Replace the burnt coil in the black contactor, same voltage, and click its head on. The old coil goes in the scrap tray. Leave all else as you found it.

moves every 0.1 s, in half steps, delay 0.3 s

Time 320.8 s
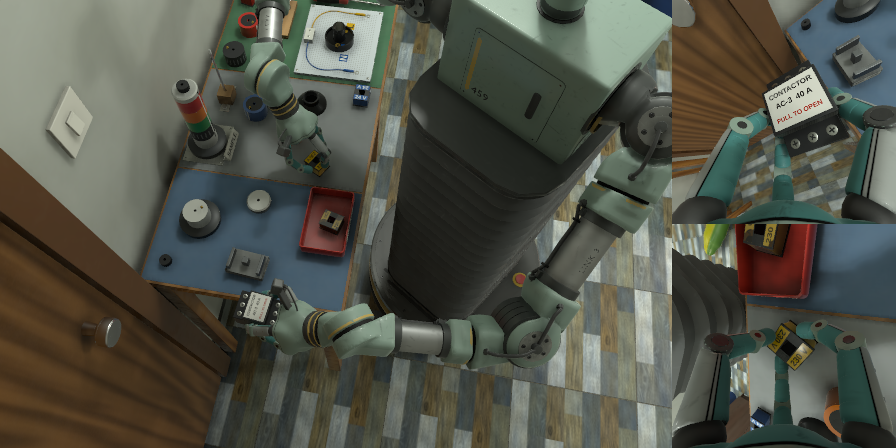C565 R480767415539587469433550555033t500480643i525510645m475510645e467698500 L454751317424561520526500597032t500557646i504494646m495494646e569724306

R431456387500476500500
R429468381500476500500
R427478381500476502500
R427488381500476502500
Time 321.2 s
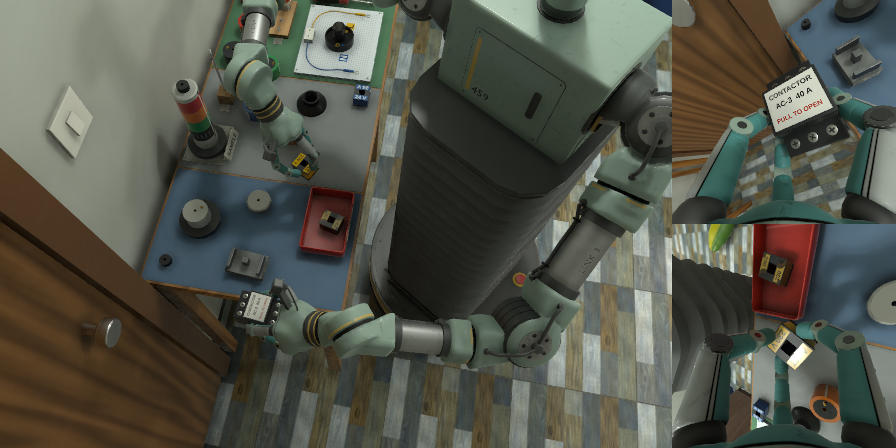C565 R471757402542587472428550548033t500480643i525510645m475510645e460706485 L454751317424561520526500597032t500557646i504494646m495494646e569724306

R425494381498474502500
R427504381498474502500
R427510383500476502500
R435520393500478502500
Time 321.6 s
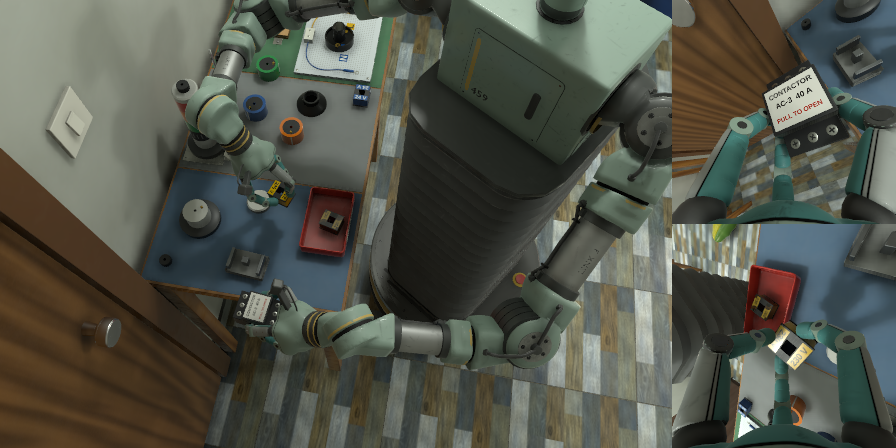C565 R459754383545587478422550538033t500480643i525510645m475510645e453709461 L454751317424561520526500597032t500557646i504494646m495494646e569724306

R443526408500482502500e503482356
R457532432500486502500
R472534456
R486530476500494502500 L504494502
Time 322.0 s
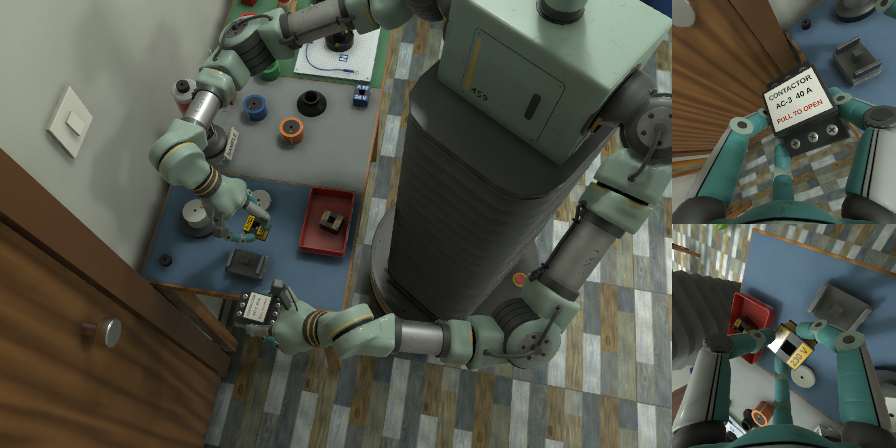C565 R448757365548586485418551527033t500480643i525510645m475510645e450705436 L454751317424561520526500597032t500557646i504494646m495494646e569724306

hold
R500506496
hold
hold
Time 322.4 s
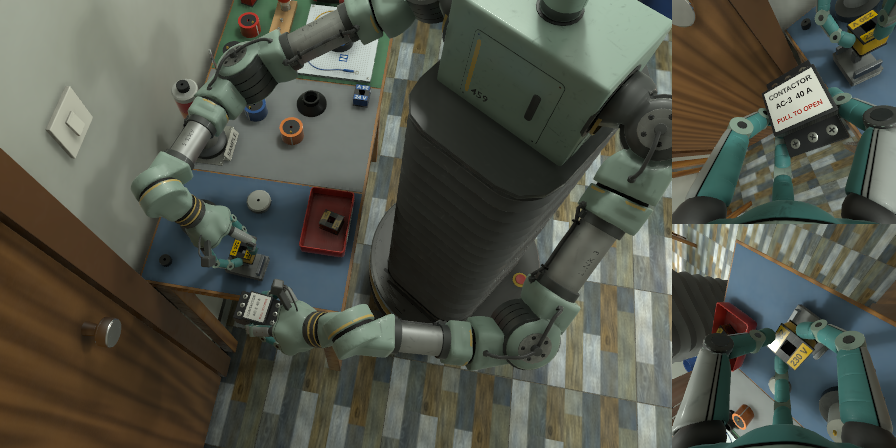C565 R443762358549586487417550523033t500480643i525510645m475510645e452705426 L454751317424561520526500597032t500557646i504494646m495494646e569724306

hold
R504504500502502504500
R504512500502502506500
R504516502
R504516502
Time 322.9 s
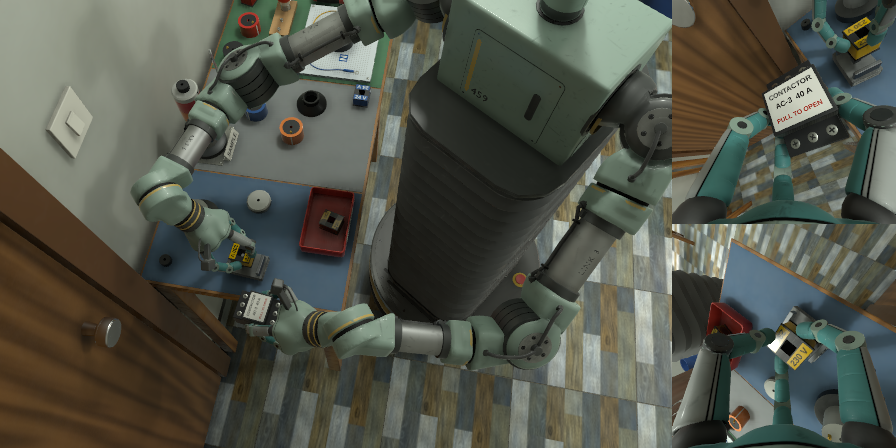C565 R442763357548587487416550523033t500480643i525510645m475510645e452705425 L454751317424561520526500597032t500557646i504494646m495494646e569724306

R504514502
R504516500
R504518500
R502520500
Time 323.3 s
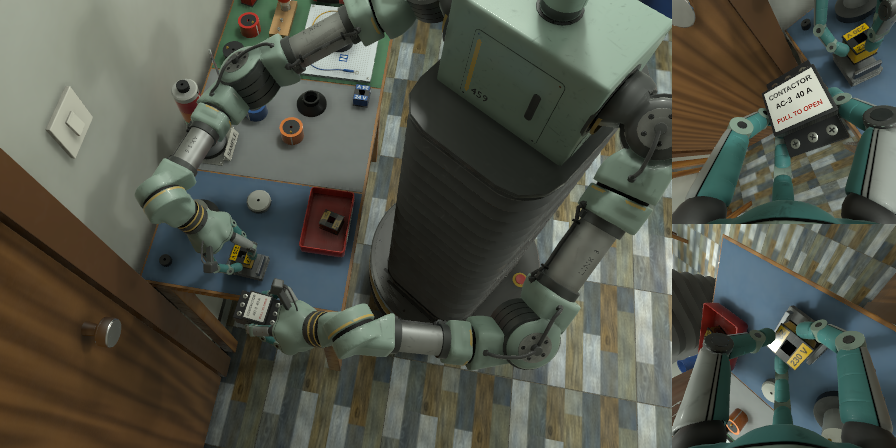C565 R442766357546588488415548523033t500480643i525510645m475510645e453707425 L454751317424561520526500597032t500557646i504494646m495494646e569724306

R502518502
R504516502
R504512500
R504508500
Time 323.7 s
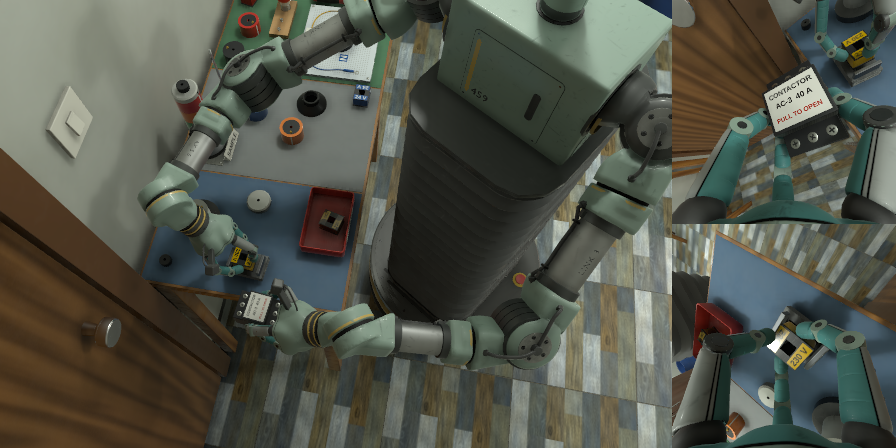C565 R442770357546588488415548524033t500480643i524510645m475510645e453708424 L454751317424561520526500597032t500557646i504494646m495494646e569724306

R504504500
hold
hold
hold
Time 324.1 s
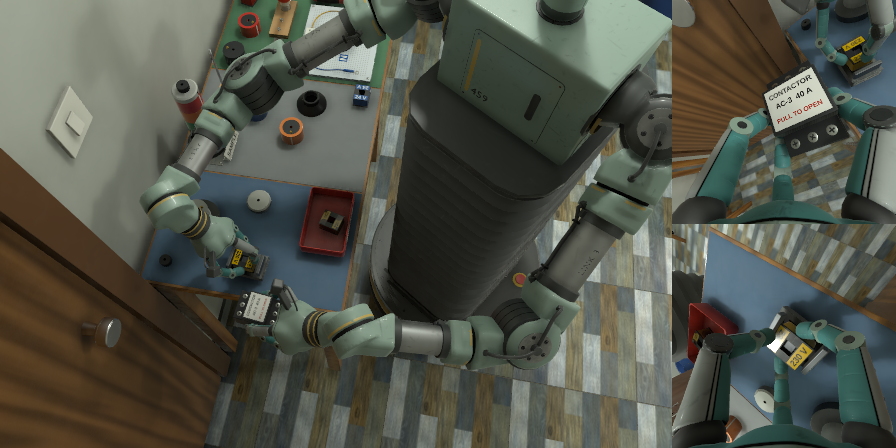C565 R442772357546588488415548524033t500480643i524510645m475510645e454709423 L454751317424561520526500597032t500557646i504494646m495494646e569724306

Ri490498497
Rt500495501i495501498m506501498
Rt500486503i504506501m497506501
Rt500481503i510509501m491509501
Ri510510502m490509502
Rm492506501
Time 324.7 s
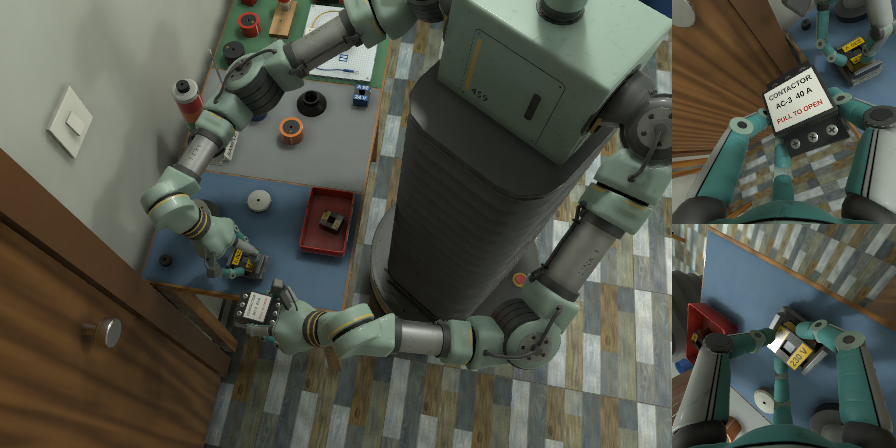C565 R442772357546588488415548523035t500477644i525510645m475511645e454709423 L454751317424561520526500597032t500557646i504494646m495494646e569724306

Rt500497500i503503500m497503500
Ri501500500
R504494502
R504484502
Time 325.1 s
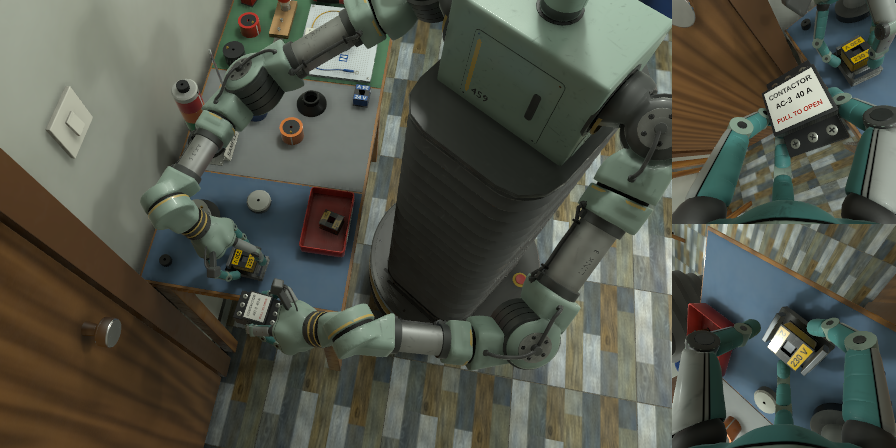C565 R442772357546588488415548523064t500460647i535521647m465520647e454709423 L454751317424561520526500597032t500557646i504494646m495494646e569724306

R504468504500502500500
R504446514500514500500
R506430532500530500500
R506428554500550500500e489512610
R509438572498566500500
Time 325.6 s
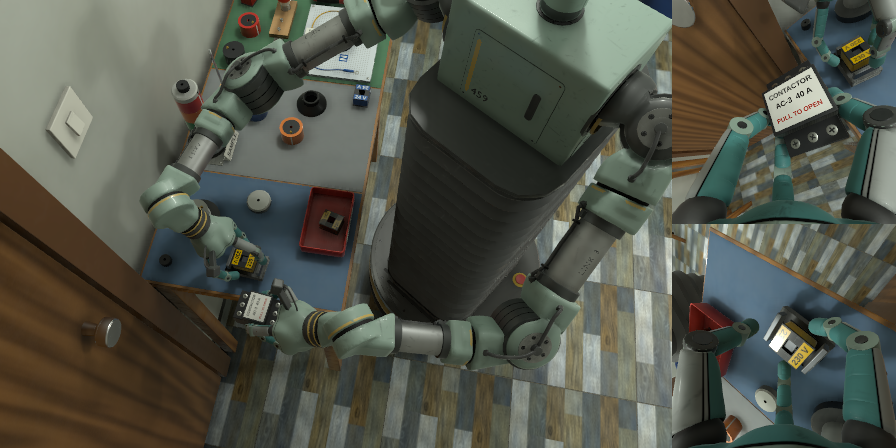C565 R442770357546588488415548524065t500460647i535520647m465521647e453708425 L454751317424561520526500597032t500557646i504494646m495494646e569724306

R509452582498576500500 L502496506
R509464586498580498500 L500496510
R511472586498582498500 L492496528
R511478588498582498500 L484496550498500498500
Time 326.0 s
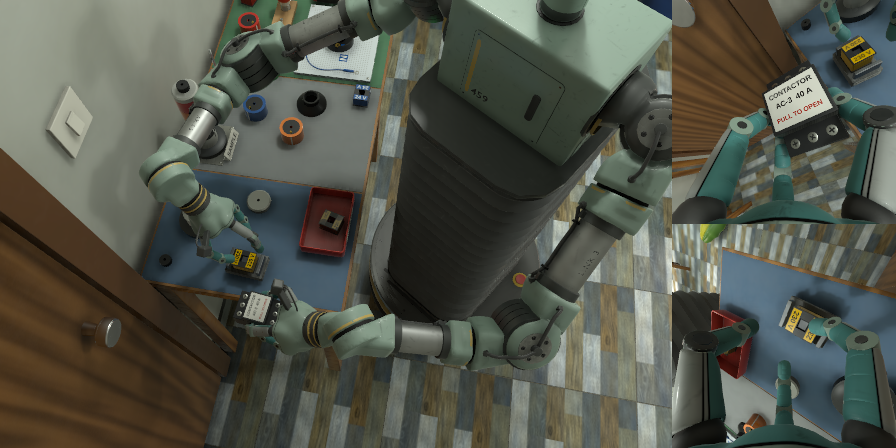C565 R443760365541588475424547545065t500460647i535520647m465521647e452711446 L454751317424561521526500597032t500557646i504494646m495494646e569724306

R513482590498582498500e547518634 L473498580e456508542
R513486594498580498500e553510630 L463500602496500496500
R515490596498578498500e557502624 L455508620
R515492594498574498500e557492616 L453516628498498496500
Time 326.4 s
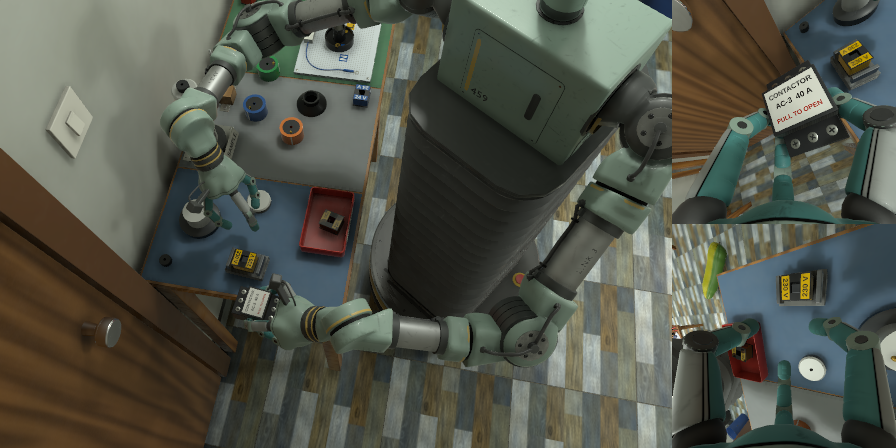C565 R443756376528588461448548570065t500460647i535520647m465521647e456713464 L452751320424562520526500597032t500557646i504494646m495494646e568724308

R517494584498562498500 L459528618498500496500
R517494572498548500500 L467534596
R514494556500530500500 L479542566
R512496540500518500500 L488542540
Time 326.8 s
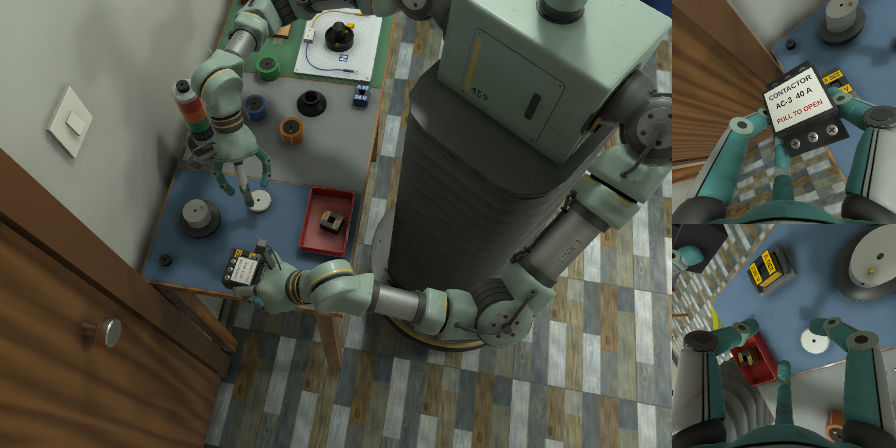C565 R444755393507587451486550586065t500460647i535520647m465521647e467713489 L444754340425564519526501597032t500557646i504494646m495494646e556726320

R508496524 L496532520
L500514508500500500500
hold
hold
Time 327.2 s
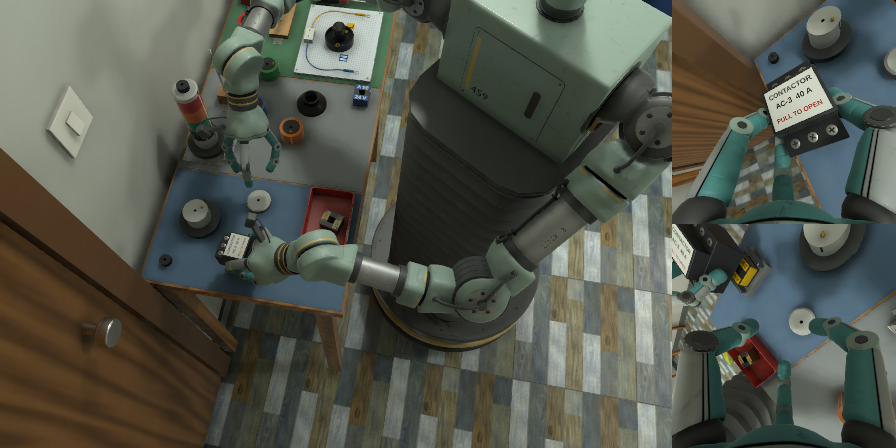C565 R446754402498586450502551586065t500460647i535520647m465521647e471711498 L440761351426565519526502597032t500557646i504494646m495494646e553728327

R504498502
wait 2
L504500500
L504506500500498500500
L504514500
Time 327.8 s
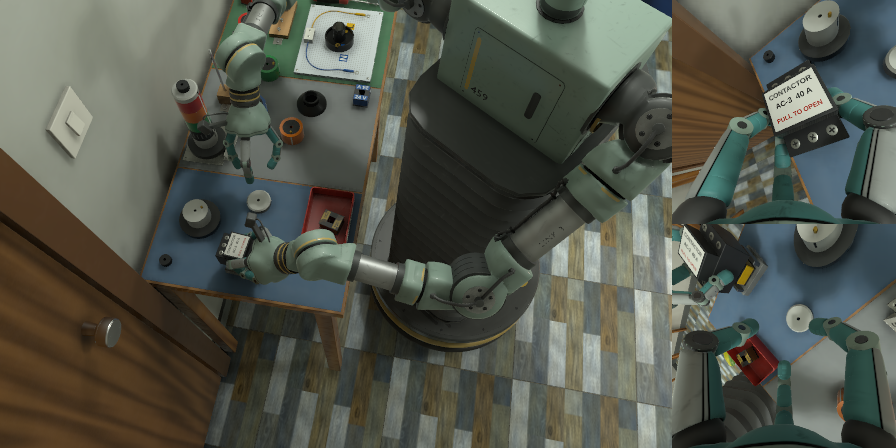C565 R446754403498586450503550586065t500460647i535520647m465521647e472710498 L440762351426565519526502597032t500557646i504494646m495494646e553729328

L504518500
L504520500
L504520500
L504520502
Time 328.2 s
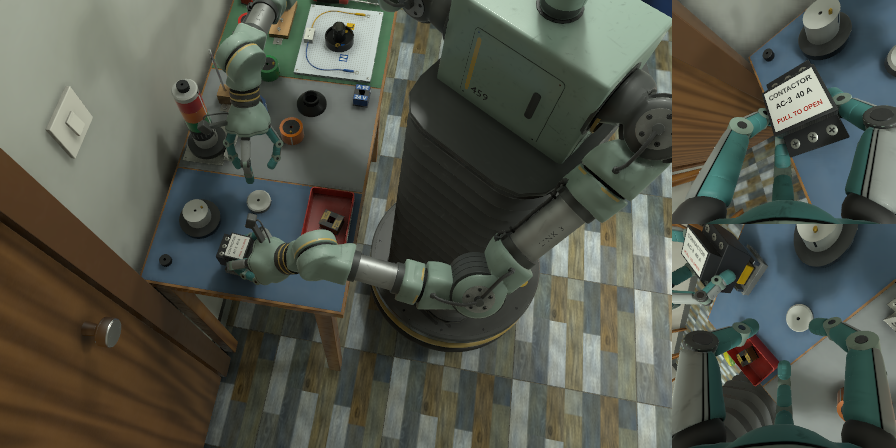C565 R446754403498586450503550586065t500460647i535520647m465521647e472710498 L440764351426565518525502597032t500557646i504494646m495494646e553729329

L504520500
L504522500
L504524498
L506532496
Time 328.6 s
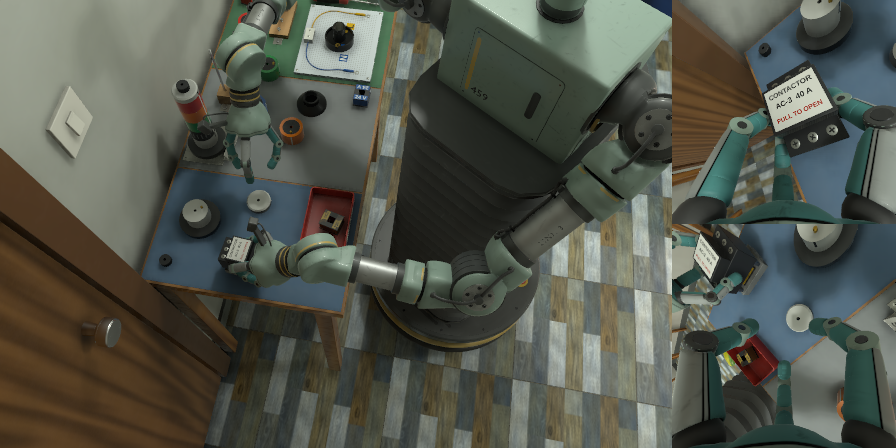C565 R446754403498586450503550586065t500460647i535520647m465521647e472710498 L440768351426565518525502597032t500557646i504494646m495494646e554731330

L506536494
L510536492
L510542490
L510546490
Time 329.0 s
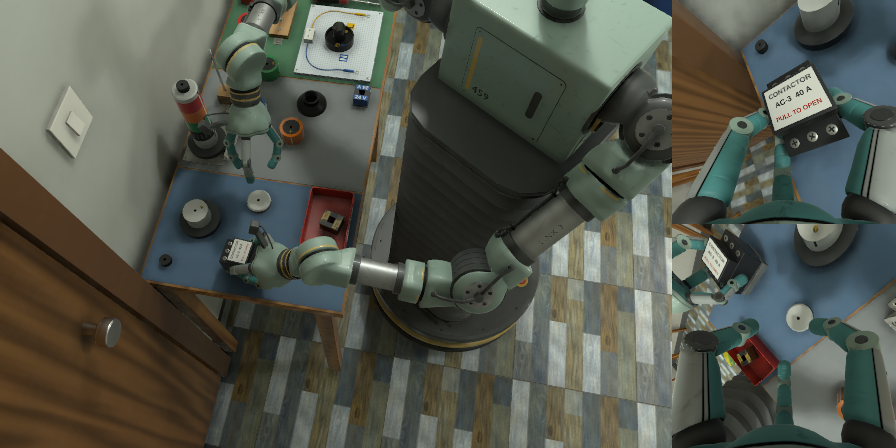C565 R446754403498586450503550586065t500460647i535520647m465521647e471710498 L440771351426564519525501597032t500557646i505494646m496494646e554732331

L508544492i456528439
L506540492
L504536494m542527440
L504524498
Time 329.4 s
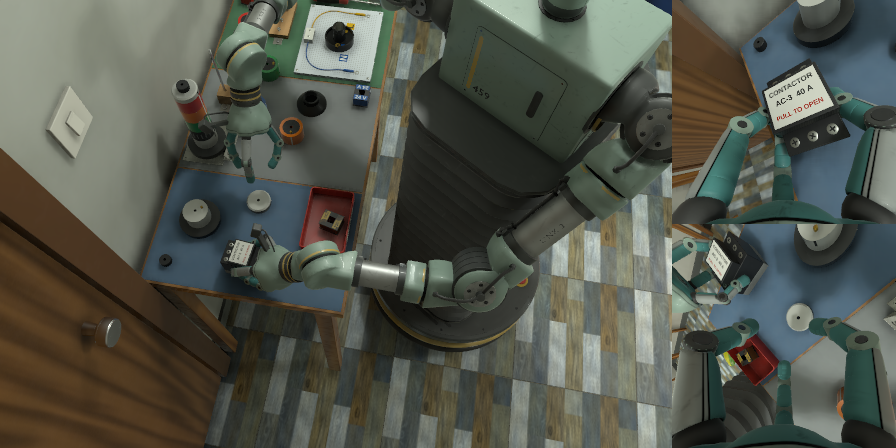C565 R446754403498586450503550586065t500460647i535520647m465521647e471710498 L440772351425563519525500597032t500558645i506495646m497495645e554732331

L504510500m542527441
L504496502
L502484504
L502478504
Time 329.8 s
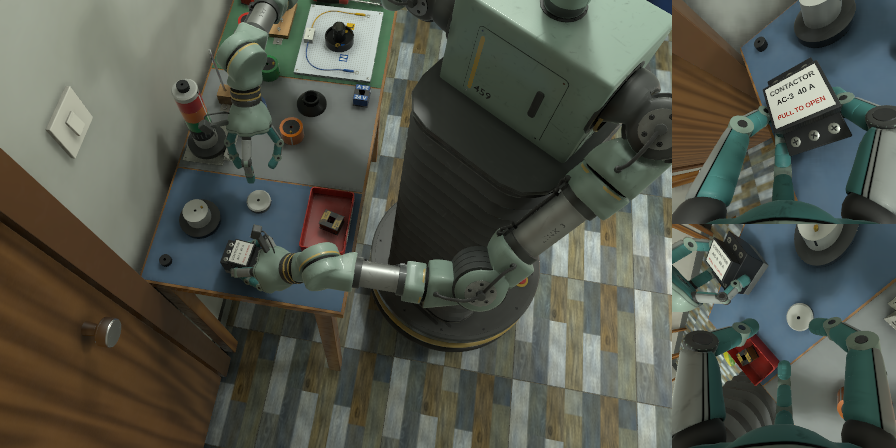C565 R446754403498586450503550586065t500460647i535520647m465521647e471710498 L440773351425563519525500597031t500559645i506496646m497496645e554732332

L502474504m542527440
hold
L506480502
hold
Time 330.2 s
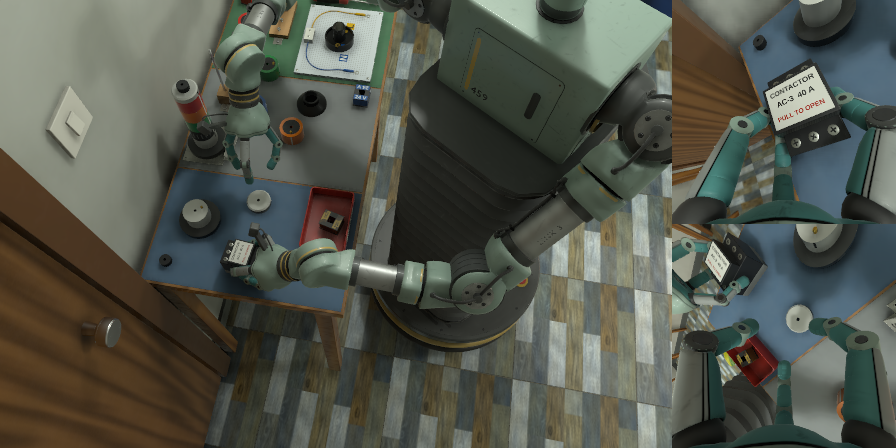C565 R446755403498586450503550586065t500460647i535520647m465521647e471710498 L440772351426565518525501597031t500558645i505496646m496495646e554731331

R504496500
hold
hold
L504500500504500502500
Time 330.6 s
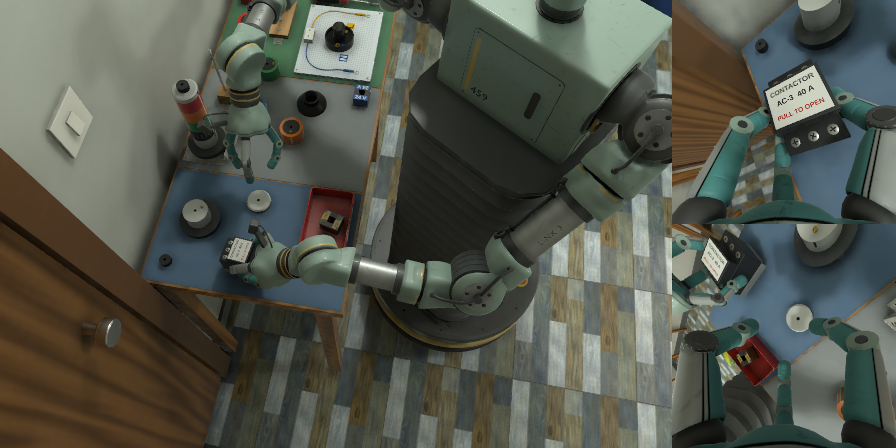C565 R446754403498586450503550586065t500460647i535520647m465521647e472710498 L440770351426565518525502597031t500558645i505496646m496495646e554731330

L506506498506500504500
L506510498
L506508498
hold
L506494500
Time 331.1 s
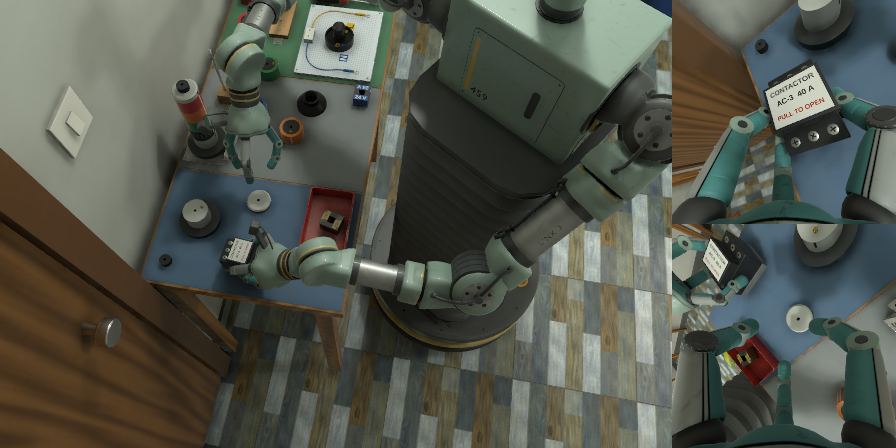C565 R446754403498586450503550586065t500460647i535520647m465521647e471710498 L440771351426564519525501597031t500558645i505496646m496495646e554731330

L506494500502500500500
hold
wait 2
L504496500t500489501i475516476m523516477
Lt500507503i507497498m491497499
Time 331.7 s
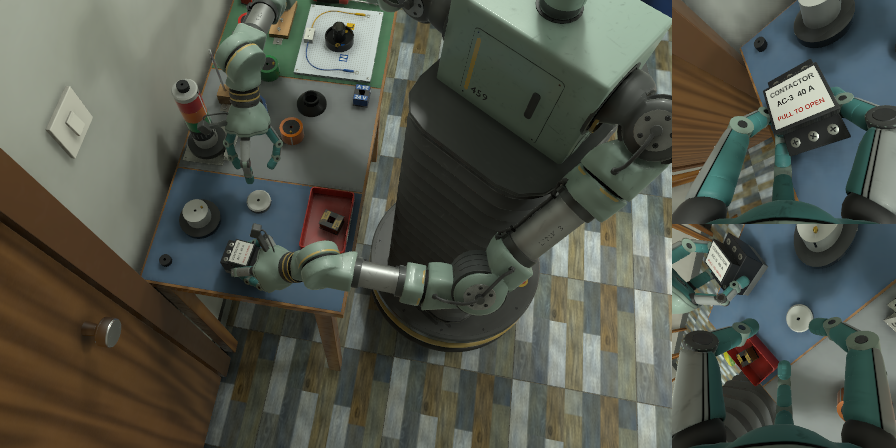C565 R446754403498586450503550586065t500460647i535520647m465521647e471710498 L440772351425563519525500597031t500558645i505496646m496495646e555732330

Lt500504503i513494499m487494499
Lt500502504i515492501m486492501
Lt500505502i518490502m483491502
Lt500510500i519489502m481490502
L502498500t500516497i517490501m482490501
